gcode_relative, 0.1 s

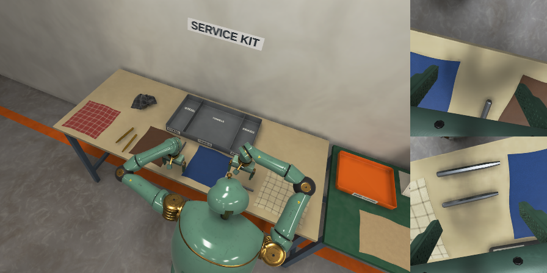R 453 2 173, 0 0 -100, 0 100 0, 110. L 384 367 98, 0 0 -100, 0 100 0, 110. Base. Camera -234 2 1287, 59 19 -78, 38 -92 7

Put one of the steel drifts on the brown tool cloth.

M100 (base) 2.5 0.0 0.0
